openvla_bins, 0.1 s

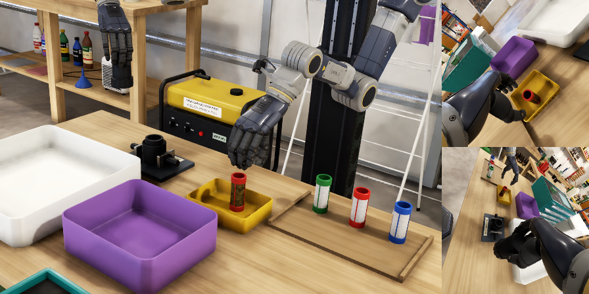R -261 -234 1429, -4 91 40, 43 38 -82, 41, tips 15 20 124, 22 76 126, 4 76 126, -12 68 122, -28 69 109. L 61 21 1175, -5 91 41, 79 -21 58, 56, tips 15 -11 124, 21 -82 126, 4 -82 125, -13 -83 122, -28 -85 109. Base. Camera 1429, 5 -91 -41

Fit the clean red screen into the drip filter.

128 128 128 128 128 128 70 128 128 128 128 128 128 128 128 128 128 128 128 128 128 128 144 127 123 127 126 127 148 128 128 128 128 128 128 128 128 128 128 128 128 128 128 128 128 128 128
